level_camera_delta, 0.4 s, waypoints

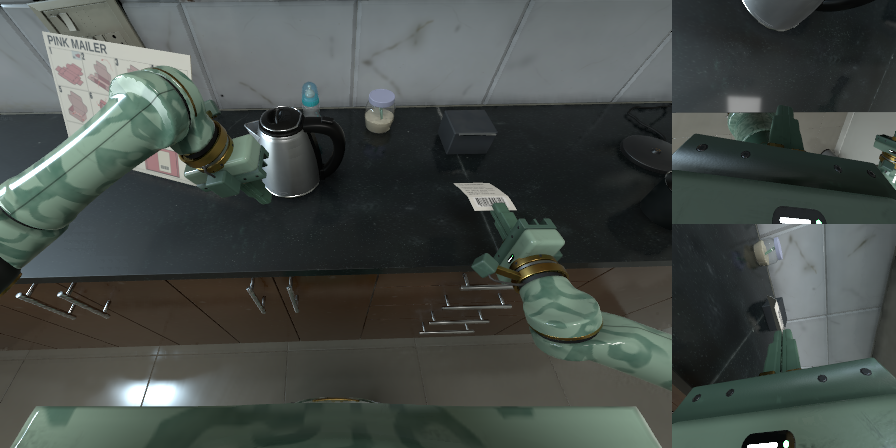R 296 398 314, 0 14 99, -1 -99 14, 0. L -129 374 328, 34 92 17, 94 -34 -5, 0. Base. Head 0 54. Camera 1405, 0 81 58, 100 0 0

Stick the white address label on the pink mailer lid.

R500500500500500500501 L499500500500500500504 B499541500 E499500
